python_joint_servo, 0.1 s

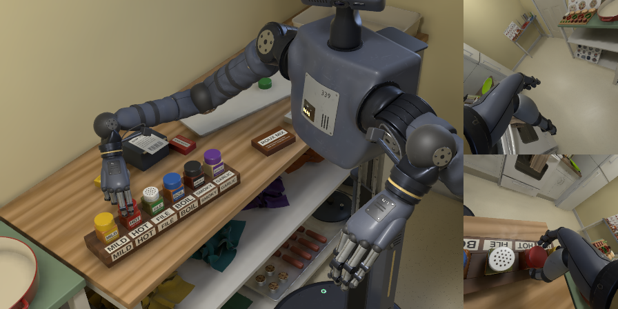R joints 27 41 -16 81 77 -83 -63, 533 -314 116, 0 0 -100, 35 94 0, 57, tips 15 11 124, 24 82 125, 7 83 125, -10 40 66, -21 39 59. L joints -21 80 65 121 89 -98 22, 373 440 464, 0 0 -100, -100 0 0, 96, tips 15 12 123, 21 -106 124, 4 -106 125, -13 -107 122, -28 -104 102. Torso joints 808. Base. Camera 884 950 1238, -38 -70 -61, -85 52 -6
right.servo_j([0.475, 0.707, -0.273, 1.416, 1.337, -1.447, -1.095])
right.gripper.move(0.057)
right.move_thumb(0.015, 0.011, 0.124)
right.move_index(0.024, 0.082, 0.125)
right.move_middle(0.007, 0.083, 0.125)
right.move_ring(-0.010, 0.040, 0.066)
right.move_little(-0.021, 0.039, 0.059)
left.servo_j([-0.366, 1.391, 1.136, 2.119, 1.551, -1.718, 0.388])
left.gripper.move(0.096)
left.move_thumb(0.015, 0.012, 0.123)
left.move_index(0.021, -0.106, 0.124)
left.move_middle(0.004, -0.106, 0.125)
left.move_ring(-0.013, -0.107, 0.122)
left.move_little(-0.028, -0.104, 0.102)
torso.move(0.808)
base.move(0.000, 0.000, 0.000)

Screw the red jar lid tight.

right.servo_j([0.472, 0.707, -0.273, 1.417, 1.336, -1.444, -1.094])
right.gripper.move(0.047)
right.move_thumb(0.015, 0.016, 0.124)
right.move_index(0.024, 0.077, 0.125)
right.move_middle(0.007, 0.078, 0.125)
right.move_little(-0.021, 0.040, 0.059)
